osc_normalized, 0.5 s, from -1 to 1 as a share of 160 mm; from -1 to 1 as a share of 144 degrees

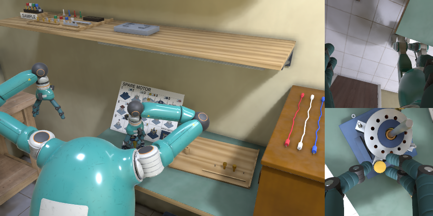R 342 -91 981, 27 14 -95, 77 -63 12, 19, tips 0 -19 145, 12 18 147, -12 17 146. L 320 341 1095, 0 0 -100, 0 -100 0, 126, tips 0 75 145, 12 -74 147, -12 -74 147. Camera -834 -500 1815, 86 20 -46, 22 -98 0

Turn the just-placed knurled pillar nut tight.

[0.001, -0.007, -0.003, -0.090, -0.048, 0.324, 1.00, 0.000, 0.008, 0.002, 0.000, -0.049, -0.004, 0.000, -0.047, 0.003, 0.000, 0.000, 0.000, 0.000, 0.000, 0.000, -1.00, 0.000, 0.000, 0.000, 0.000, 0.000, 0.000, 0.000, 0.000, 0.000]
